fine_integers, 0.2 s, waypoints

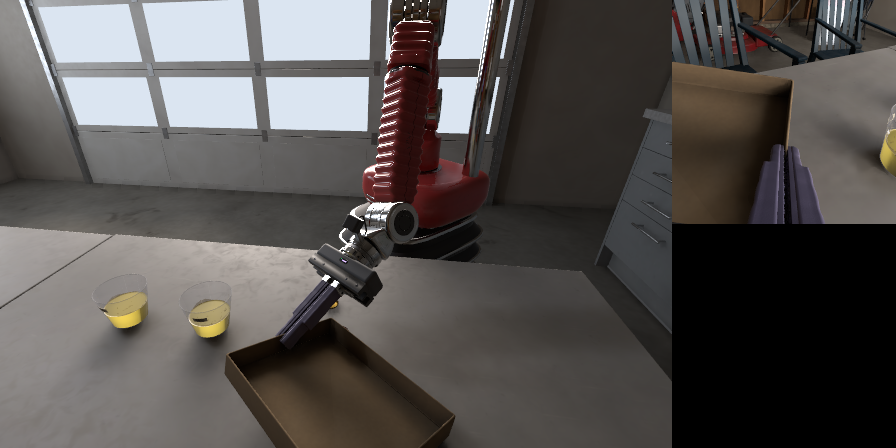R 696 365 771, 88 9 -46, 10 -99 -1, 2. Camera 865 745 1180, -51 -73 -45, -81 58 -1
69599,36537,77108,-26329,-1252,-15971,196

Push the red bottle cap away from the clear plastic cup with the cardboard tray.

66000,36277,77082,-26364,-1219,-15964,33
